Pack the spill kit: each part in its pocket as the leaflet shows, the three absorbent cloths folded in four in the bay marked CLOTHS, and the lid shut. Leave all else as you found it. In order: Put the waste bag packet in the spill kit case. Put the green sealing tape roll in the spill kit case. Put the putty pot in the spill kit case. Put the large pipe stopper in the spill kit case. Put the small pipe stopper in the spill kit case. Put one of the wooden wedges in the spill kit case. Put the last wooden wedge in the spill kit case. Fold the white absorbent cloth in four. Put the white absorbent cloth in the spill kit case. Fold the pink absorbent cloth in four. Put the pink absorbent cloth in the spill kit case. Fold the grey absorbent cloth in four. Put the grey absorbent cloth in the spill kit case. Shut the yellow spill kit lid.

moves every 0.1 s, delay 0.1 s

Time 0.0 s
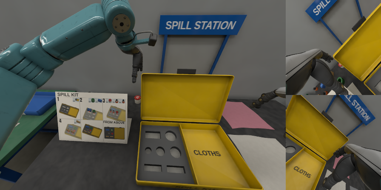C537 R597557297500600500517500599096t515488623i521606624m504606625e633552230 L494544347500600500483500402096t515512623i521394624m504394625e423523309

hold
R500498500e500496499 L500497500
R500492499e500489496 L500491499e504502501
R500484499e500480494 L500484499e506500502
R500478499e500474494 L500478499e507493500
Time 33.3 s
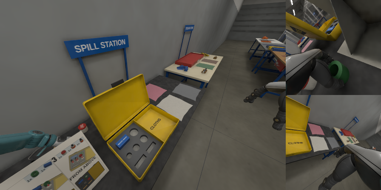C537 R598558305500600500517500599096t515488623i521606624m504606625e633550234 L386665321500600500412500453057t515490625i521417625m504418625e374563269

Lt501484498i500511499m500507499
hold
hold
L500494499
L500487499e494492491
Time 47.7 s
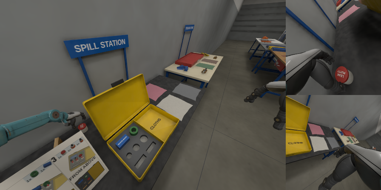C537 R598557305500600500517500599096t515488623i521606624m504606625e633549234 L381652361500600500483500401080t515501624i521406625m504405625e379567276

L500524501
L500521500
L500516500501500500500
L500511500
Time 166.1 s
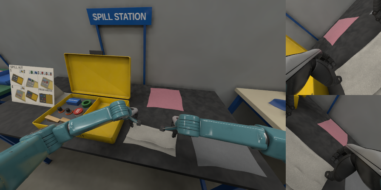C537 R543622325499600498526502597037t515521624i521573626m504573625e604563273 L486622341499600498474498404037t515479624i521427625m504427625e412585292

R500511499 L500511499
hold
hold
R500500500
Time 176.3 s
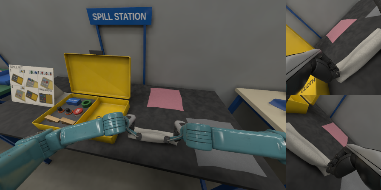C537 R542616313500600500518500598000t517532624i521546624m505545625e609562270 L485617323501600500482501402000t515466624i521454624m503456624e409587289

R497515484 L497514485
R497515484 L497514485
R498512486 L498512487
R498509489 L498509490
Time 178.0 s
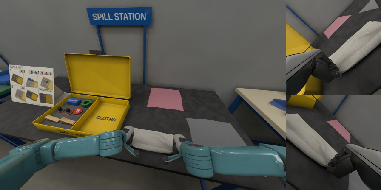C537 R540626303500600500518500598000t517532624i521546624m505545625e608569267 L483626313500600500482500402000t515466624i521454624m503456624e406591283

R499500496t498488500i500526502m499531503 L499501496499500500500t500513500i500474501m500475502
R499499495t499481500i500526501m501524500 L499499496t500520501i500471501m500468502
R499498495i500522500m501515499 L499497496t500521501i500476500m501478500
R499496496t500491500i500511499m500508498 L499496496t500510501i500490500m501490500
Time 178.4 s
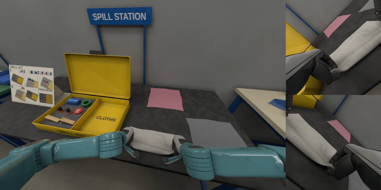C537 R540626301500600500518500598029t515525624i521567626m504570627e608569267 L482626312500600499482499402027t515475624i521432626m503432626e406591283

R499493497m500505500 L499494496t500503500
R499490498 L500490497
R500487499 L500486499
R500482500500499500500 L500482500
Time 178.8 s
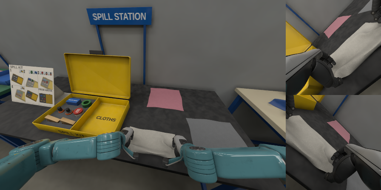C537 R539623300500600500518500598047t515516624i521578625m504578625e608568268 L482623310500600500482500402047t515484624i521422625m504422626e406591283

R500479502 L501479502
R501477503 L501477504
R501478504 L501477504e506490513
R501481504 L501481504
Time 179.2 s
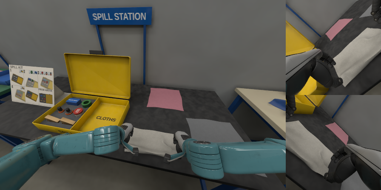C537 R539614300500600500517500598047t515516624i521578625m504578626e608564269 L482614311500600500482500402047t515484624i521422626m504422626e408589287

R501486504 L501487504
L500494502
R500498501 L500498501
hold
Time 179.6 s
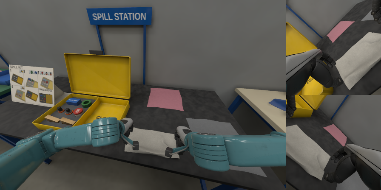C537 R540608302500600500517500598047t515516624i521578625m504578626e609561270 L482608312500600499482499402047t515484624i521422626m504422626e410586290

hold
L500500501500502500500t500502500i500498500m500498500
L500500502500504500500t500508500i500492500m500492500
L500499503500508500500t500511500i500489500m500488500
L501499505500512500500t500509500i500491500
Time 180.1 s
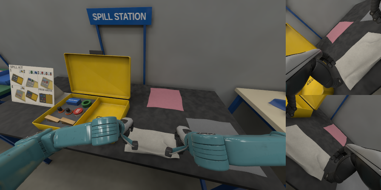C537 R540608302500600500518500598047t515516624i521578625m504578626e609561270 L482608313500600499480499402052t515487624i521419626m504419626e409586290

L501498507500515500500
L501498508500517500500
L501498508500518499500
L501498508500518499500
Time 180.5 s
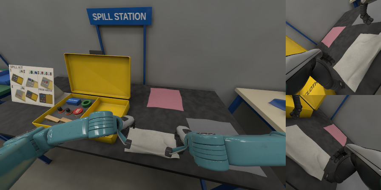C537 R540608302500600500517500598047t515516624i521578625m504578626e609561270 L483608315499600499459499409070t515496624i521411626m504410626e404582289

L501498508500518500500
L501498508500518500500
L501498507500518500500
L500498508500517500500
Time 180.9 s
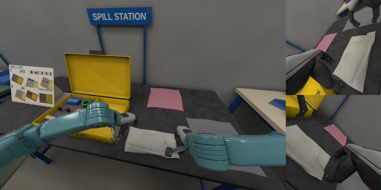C537 R540608302500600500517500598047t515516624i521578625m504578626e609561270 L483607318499600500436499423070t515496624i521410626m504410626e399578288

L501498508500517499500
L501499508500518499500
L501498508500518500500
L501498508500518500500
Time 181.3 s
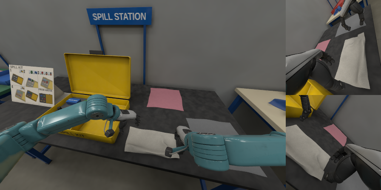C537 R540608302500600500518500598047t515516624i521578625m504578626e609561270 L484606322500600500418500442070t515496624i521410626m504410626e396575289

L502498508500518500500
L501498508500518499500
L501498508500518500500e504493507
L501498508500517500500
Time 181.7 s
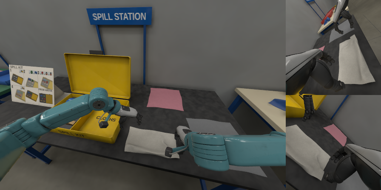C537 R540608302500600500518500598047t515516624i521578625m504578626e609561270 L484605325500600500406500466070t515496624i521410626m504410626e397573291

L501498508500517500500
L501498507500518500500
L501498507500518500500
L501498508500518500500
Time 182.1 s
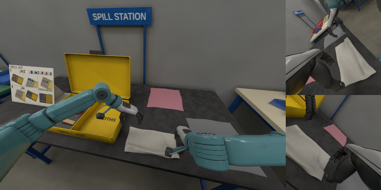C537 R540608302500600500518500598047t515516624i521578625m504578626e609561270 L485604329500600500400500491070t515496624i521410626m504410626e400571294

L501499507500515500500
L501499505500512500500
L500500503500508501500
L500500502501504500500
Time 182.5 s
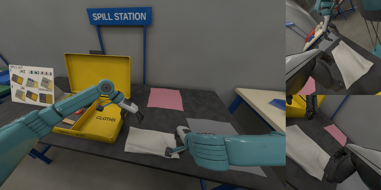C537 R540608302500600500518500598047t515516624i521578625m504578626e609561270 L485604331500600500401500514070t515496624i521410626m504410626e405570298

L500500501501502500500
hold
hold
hold
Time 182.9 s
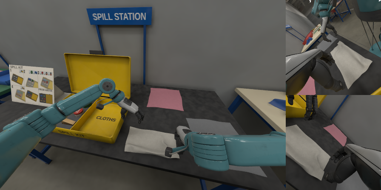C537 R540608302500600500517500598047t515516624i521578625m504578626e609561270 L485604332500600500402500518070t515496624i521410626m504410626e406570298

R500501499
R499502497498500501500
R497504495496500503500
R495506492494500504500
R494508489491500505500e502500498
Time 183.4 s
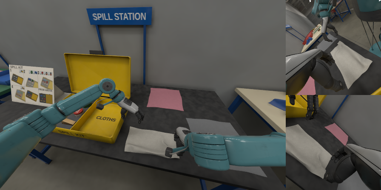C537 R539609300498600496517505598047t515516624i521578625m504578626e609561270 L485604332500600501402500518070t515496624i521410626m504410626e406570298

R492510486489500507500e503498498
R490510483487501509500e504499497
R488510479485501511500e504500496
R486508476483502512500e505500495
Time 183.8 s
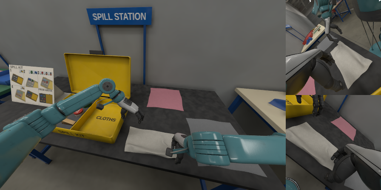C537 R535613293486597479516523596047t515516624i521578625m504578626e610561269 L485604332500600500402500518070t515496624i521410626m504410626e406570298

R484505474481504514500e505500495
R482502472479505516500e506500494
R480498471477507517500e506500494
R478492472475509518500e506499494
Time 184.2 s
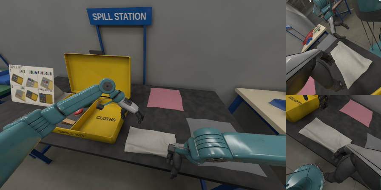C537 R527615280465582454514553584047t515516624i521578625m504578626e612561267 L485604332500600500402500518070t515496624i521410626m504410626e406570298

R476486474474512520500e507499493
R475479477472515521500e507500492
R474473484471517522500e507500491
R474466492470520523500e507500491
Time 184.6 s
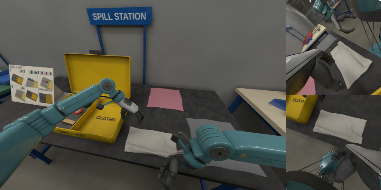C537 R515606269435545438507584554047t515516624i521578625m504578626e615561264 L485604332500600500402500518070t515496624i521410626m504410626e406570298

R476461501469523523500e508501490
R479458512468525523500e507500491
R483456523467527522500e507499492
R488456533466529522500e506499492
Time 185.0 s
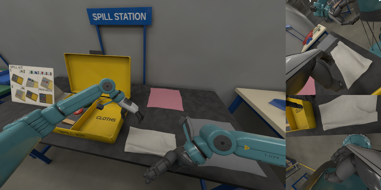C537 R504587272410493457487598512047t515516624i521578625m504578626e617561261 L485604332500600501402500518070t515496624i521410626m504410626e406570298

R494458543465531521500e506500492
R502463551464532520500e505500492
R510471557463532519500e505500493
R519481561463533517500e505500493
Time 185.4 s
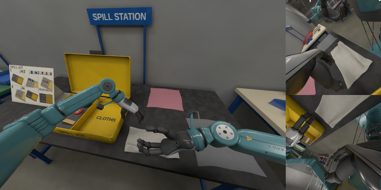C537 R502569293411457514455586475047t515516624i521578625m504578626e620560258 L485604332500600501402500518070t515496624i521410626m504410626e406570298

R527492562462534516500e505500493
R533503559461533515500
R538514553460532513500
R542524546460532511500
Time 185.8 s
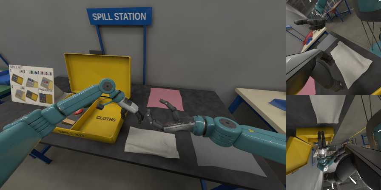C537 R516567321442466574423554465047t515516624i521578625m504578626e622560255 L485604332500600501402500518070t515496624i521410626m504410626e406570298

R544532537461531510500e504499494
R544538526461529509500e503502493
R540541514461526508500e503502494
R533538503462524508500
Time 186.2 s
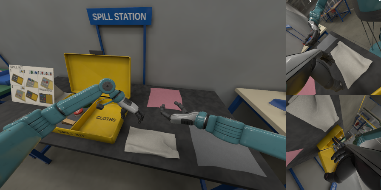C537 R536583336484513598405524481047t515516624i521578625m504578626e623559253 L485604332500600501402500518070t515496624i521410626m504410626e406570298

R524534494463521509500
R515527487465518509500e499498502
R506520482467515508500e498501503
R499515478469512508500e497500506
